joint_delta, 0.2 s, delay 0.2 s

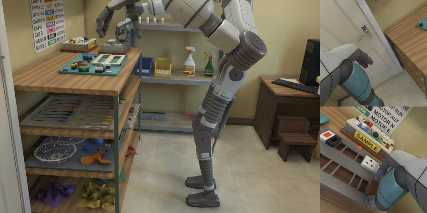R joints 47 76 -50 86 71 -41 12, 663 -635 932, -1 -3 -100, 100 0 -1, 26, tips 21 26 153, 22 89 155, 9 56 79. L joints -2 54 42 123 64 -91 6, 460 575 1143, 0 0 -100, -100 0 0, 119, tips 21 14 152, 30 -130 154, 6 -130 154. Torso joints 553. Base. Camera 250 1750 1308, 4 -93 -36, -100 -6 4

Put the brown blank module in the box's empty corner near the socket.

R505510506512506488502505t500495500i499505500m500500500 B500500500
